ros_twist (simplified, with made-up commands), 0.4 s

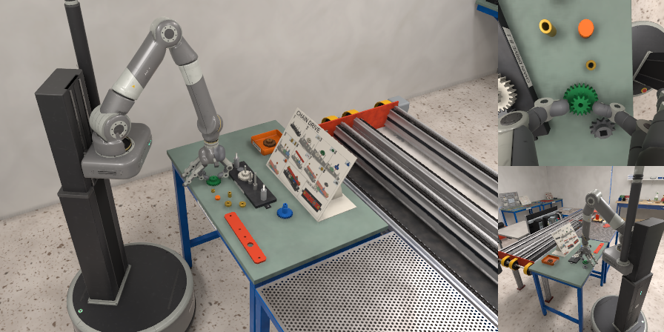R 404 159 22, 0 0 -100, -95 -30 0, 36, tips 0 -31 158, 30 124 157, 0 29 160, -30 125 157. Base. Camera 704 -1501 1352, -7 80 -60, 100 9 0

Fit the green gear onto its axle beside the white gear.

twist: {linear: {x: 0.000, y: 0.000, z: 0.000}, angular: {x: 0.00, y: 0.00, z: 0.00}}
gripper: {position: 0.025}
thumb: {thumb_x: 0.000, thumb_y: 0.015, thumb_z: 0.000}
index: {index_x: 0.000, index_y: 0.000, index_z: 0.000}
middle: {middle_x: 0.000, middle_y: -0.016, middle_z: 0.000}
ring: {ring_x: 0.000, ring_y: 0.000, ring_z: 0.000}
cmd_vel: {linear: {x: 0.000, y: 0.000}, angular: {z: 0.000}}
